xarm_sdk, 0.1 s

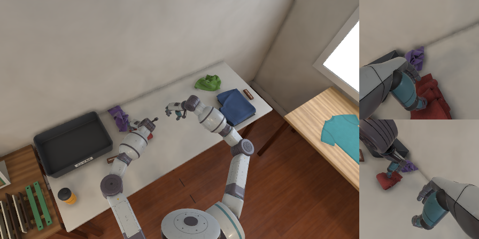R 871 -381 168, 0 0 -100, 90 43 0, 50, tips 21 23 153, 29 94 155, 6 93 154. L 959 -126 48, 2 1 -100, -93 -37 -2, 56, tips 21 -20 153, 30 -96 154, 6 -96 154. Base. Camera 142 183 1546, 41 -36 -84, -55 -83 8
right.set_servo_cartesian([870.6, -381.2, 168.2, -179.7, 0.1, 115.2])
right.set_gripper_position(356)
right.move_thumb(21.5, 23.2, 153.3)
right.move_index(29.4, 93.5, 154.9)
right.move_middle(5.6, 93.2, 154.5)
left.set_servo_cartesian([958.7, -125.5, 48.2, -178.8, 0.1, -68.1])
left.set_gripper_position(403)
left.move_thumb(21.4, -19.6, 153.4)
left.move_index(29.7, -96.2, 154.3)
left.move_middle(5.8, -96.4, 154.3)
base.move(0.0, 0.0, 0.0)

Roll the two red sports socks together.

right.set_servo_cartesian([870.3, -381.3, 168.6, -179.8, 0.1, 115.2])
right.set_gripper_position(357)
right.move_thumb(21.7, 23.0, 153.1)
right.move_index(29.4, 92.9, 154.9)
right.move_middle(5.7, 93.1, 154.4)
left.set_servo_cartesian([955.8, -126.6, 60.2, -175.6, 0.4, -69.5])
left.set_gripper_position(414)
left.move_thumb(21.4, -18.6, 153.4)
left.move_index(29.6, -96.6, 154.3)
left.move_middle(5.8, -97.4, 154.3)
